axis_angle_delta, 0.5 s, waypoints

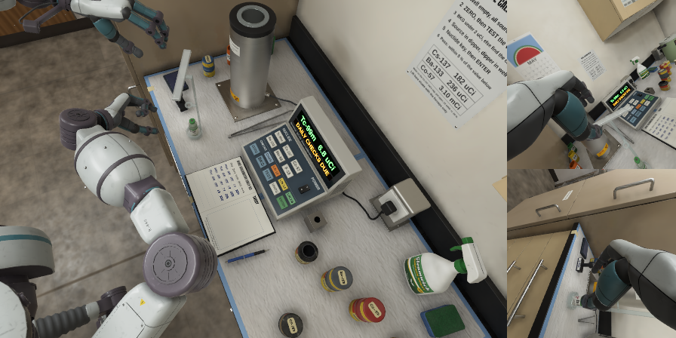R 549 501 113, 71 -13 -70, 25 97 8, 38, tips 21 17 153, 21 98 155, 9 54 93. L 608 501 388, 47 -22 -86, -76 40 -52, 59, tips 22 -18 154, 30 -98 155, 6 -98 154. Camera 571 -130 921, 23 38 -90, 91 -41 6

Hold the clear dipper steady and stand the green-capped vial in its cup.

done
